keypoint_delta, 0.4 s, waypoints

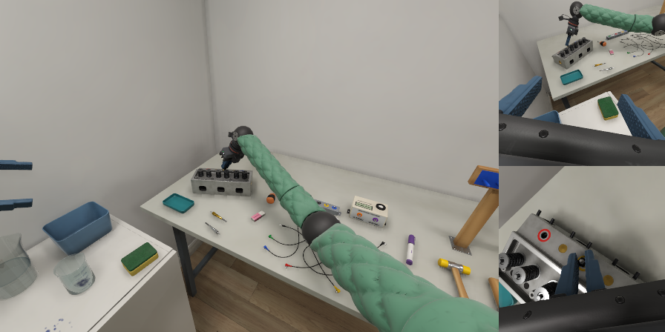R -115 550 932, -44 86 26, 75 19 63, 11. L -532 307 434, 69 39 61, 51 33 -79, 110. Camera 636, 0 51 86, 100 -1 0

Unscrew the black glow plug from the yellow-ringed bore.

R515505517484492470459489464 L500500500500500500500500500
